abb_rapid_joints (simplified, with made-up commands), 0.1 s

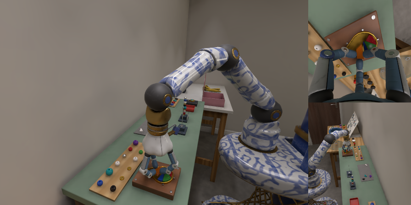R joints -21 42 32 77 -23 67 -65, 478 353 44, 0 0 -100, -49 87 0, 16, tips 0 -16 132, 15 8 132, -13 7 131. Torso joints 504. Base. Camera 397 710 405, 24 -92 -32, -97 -25 1
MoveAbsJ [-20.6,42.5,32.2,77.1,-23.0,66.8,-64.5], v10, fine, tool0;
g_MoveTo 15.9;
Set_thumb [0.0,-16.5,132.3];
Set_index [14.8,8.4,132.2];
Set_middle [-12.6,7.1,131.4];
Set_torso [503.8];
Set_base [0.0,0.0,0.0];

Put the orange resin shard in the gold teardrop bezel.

MoveAbsJ [-20.7,42.8,31.9,77.4,-23.0,66.2,-63.9], v40, fine, tool0;
g_MoveTo 0.9;
Set_thumb [0.0,-14.2,131.5];
Set_index [11.9,5.4,129.7];
Set_middle [-11.5,6.3,130.6];
Set_base [0.1,0.1,0.0];
